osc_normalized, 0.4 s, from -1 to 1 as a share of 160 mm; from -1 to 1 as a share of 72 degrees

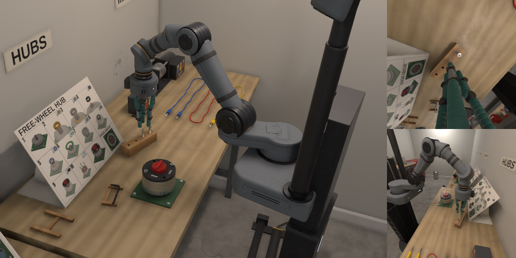R 600 13 113, 0 0 -100, -23 -97 0, 24. Base. Camera -206 1168 1013, 38 -75 -55, -87 -49 7

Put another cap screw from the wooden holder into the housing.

[0.022, -0.032, -0.054, -0.001, 0.001, 0.043, 0.62, 0.000, 0.000, 0.000]
